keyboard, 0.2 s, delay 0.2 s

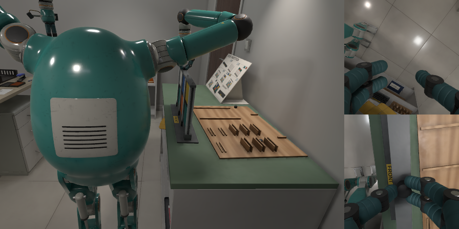R 76 201 1093, 8 100 2, 99 -8 7, 7, tips 0 -13 144, 12 12 146, -12 12 146. L -586 123 1082, -1 100 0, -58 0 81, 35, tips 0 27 145, 12 -26 147, -12 -26 147. Base. Camera 482, 3 40 92, 100 -6 0

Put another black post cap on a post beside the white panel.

R> z8 thumb 0 -3 0 index 0 3 0 middle 0 3 0
